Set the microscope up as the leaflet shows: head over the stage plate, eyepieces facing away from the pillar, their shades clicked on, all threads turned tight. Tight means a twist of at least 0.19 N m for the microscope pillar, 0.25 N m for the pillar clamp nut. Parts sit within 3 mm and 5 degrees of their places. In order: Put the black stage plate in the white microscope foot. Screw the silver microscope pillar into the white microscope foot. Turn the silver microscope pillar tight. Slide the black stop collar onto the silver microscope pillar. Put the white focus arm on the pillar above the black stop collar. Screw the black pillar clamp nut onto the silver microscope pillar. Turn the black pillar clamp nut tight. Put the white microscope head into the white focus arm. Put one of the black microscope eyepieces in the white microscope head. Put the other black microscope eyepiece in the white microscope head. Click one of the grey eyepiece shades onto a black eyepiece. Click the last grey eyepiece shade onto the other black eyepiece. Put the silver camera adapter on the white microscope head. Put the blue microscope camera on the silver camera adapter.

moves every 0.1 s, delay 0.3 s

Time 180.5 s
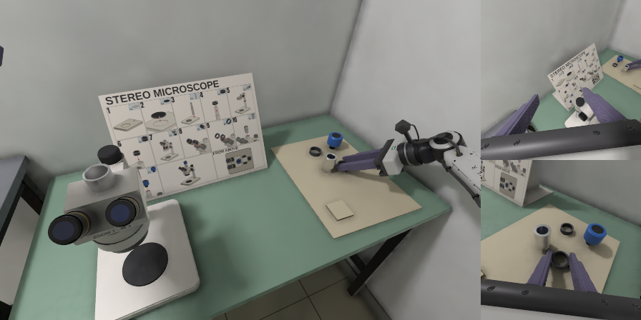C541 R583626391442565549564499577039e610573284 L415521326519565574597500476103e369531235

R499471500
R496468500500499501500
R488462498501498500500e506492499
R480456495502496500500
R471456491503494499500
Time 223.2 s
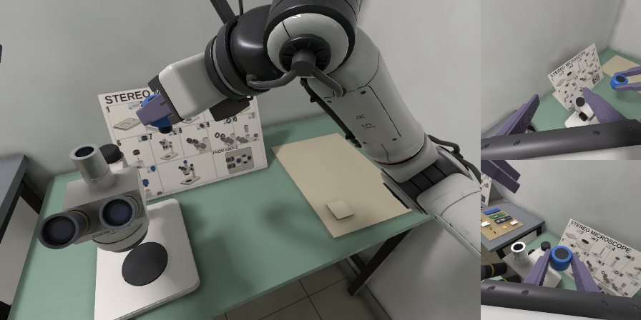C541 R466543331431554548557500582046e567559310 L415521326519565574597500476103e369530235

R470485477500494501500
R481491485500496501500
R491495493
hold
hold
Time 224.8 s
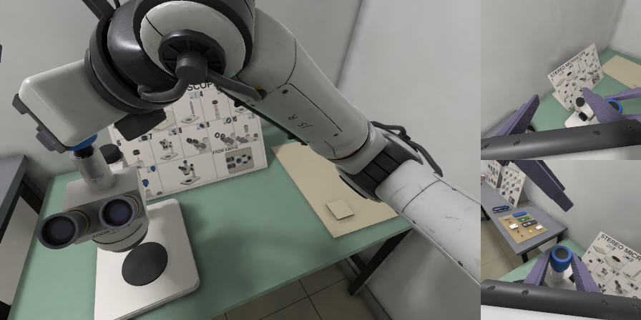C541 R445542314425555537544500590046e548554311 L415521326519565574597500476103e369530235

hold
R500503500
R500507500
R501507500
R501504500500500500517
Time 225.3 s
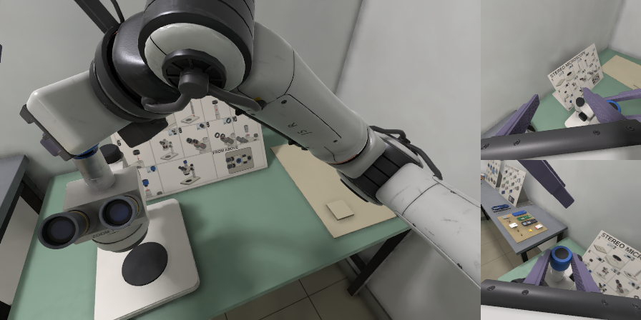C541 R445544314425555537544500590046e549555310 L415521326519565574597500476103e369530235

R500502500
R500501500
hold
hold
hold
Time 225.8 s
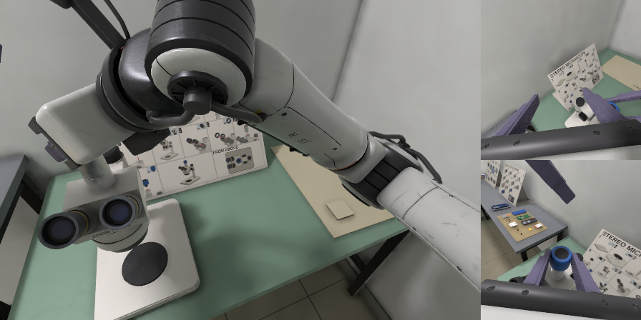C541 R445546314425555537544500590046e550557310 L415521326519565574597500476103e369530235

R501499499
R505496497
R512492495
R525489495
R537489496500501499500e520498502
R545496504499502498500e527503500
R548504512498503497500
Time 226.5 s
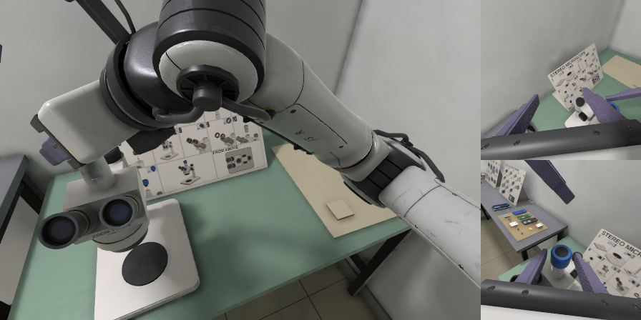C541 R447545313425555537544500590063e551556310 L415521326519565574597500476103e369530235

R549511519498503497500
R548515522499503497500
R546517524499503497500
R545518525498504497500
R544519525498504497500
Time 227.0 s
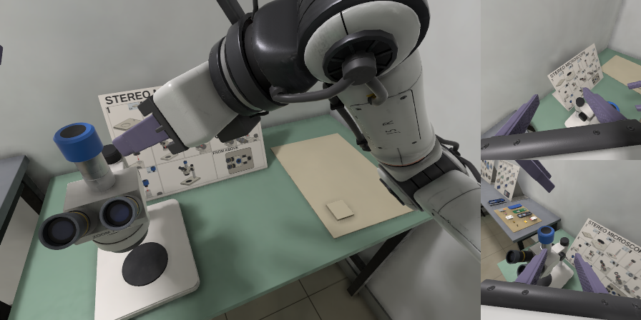C541 R471544317428557539548500588063e568559310 L415521326519564574597500476103e369531235

R543519526498503497500
R541520526499503497500
R538519524499503498500
R529514518499503498500
R518509512e509503491
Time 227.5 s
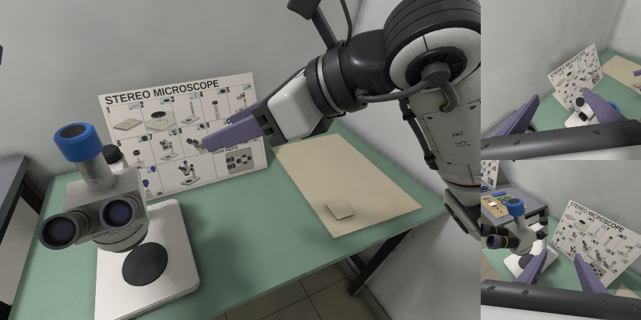C541 R495554330433562541553500585063e592566301 L415521326519564574597500475103e369531235

R508505506
hold
hold
hold
hold
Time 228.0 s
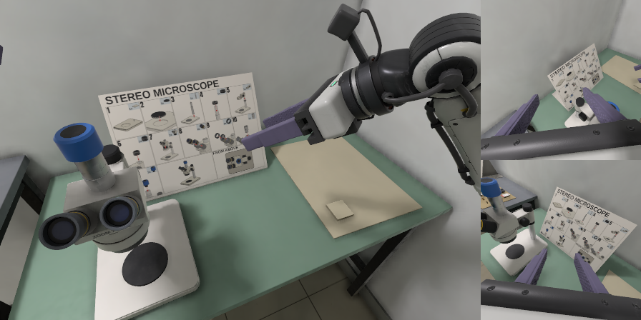C541 R509561339436564543556500583063e603570293 L415521326519565574597500476103e369531235

hold
hold
hold
hold
hold
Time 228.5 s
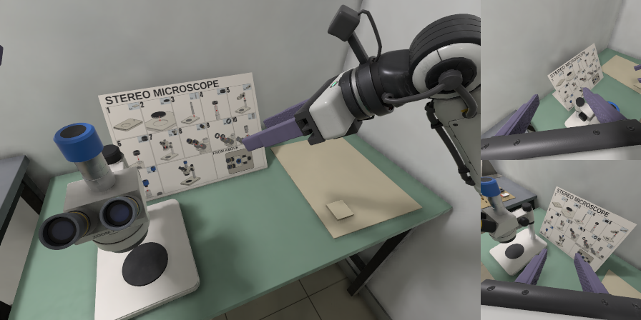C541 R509561339436564543556499583063e603569293 L415521326519565574597500476103e369531235

hold
hold
hold
hold
hold
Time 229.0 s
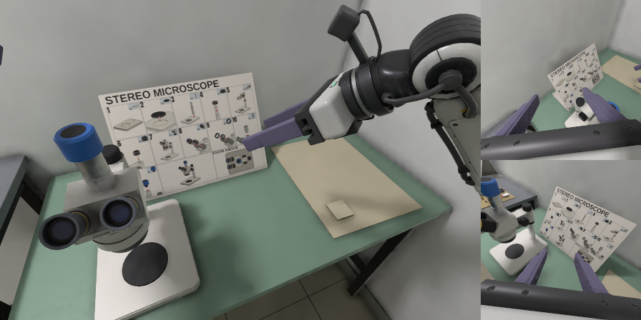C541 R509561339437564543556499583063e603569293 L415521326519565574597500476103e369531235

done
